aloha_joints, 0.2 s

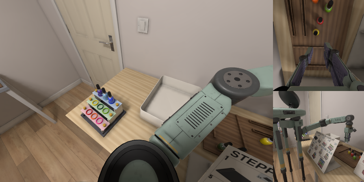R joints 44 109 90 57 74 100 11, 403 -614 977, 0 0 -100, -92 39 1, 31. Torso joints 618. Base. Camera 236 4 1348, 69 3 -73, 5 -100 0
[0.770, 1.898, 1.577, 0.994, 1.285, 1.745, 0.187, 0.25, 0.618, 0.000, 0.000, 0.000]

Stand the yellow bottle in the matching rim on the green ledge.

[0.864, 1.845, 1.622, 0.864, 1.333, 1.703, 0.238, 0.26, 0.618, 0.000, 0.000, 0.000]
